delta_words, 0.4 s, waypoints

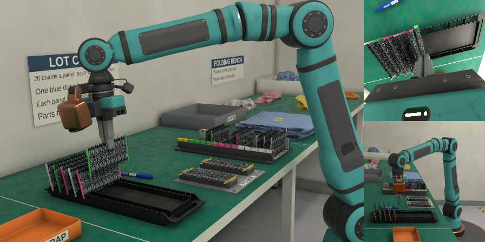R -195 264 1013, 8 100 -5, 84 -9 -54, 4. Camera 407, -1 20 98, 100 3 0

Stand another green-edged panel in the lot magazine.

R right 78 up 34 away 126 tipaway 3 tipleft 4 close 4
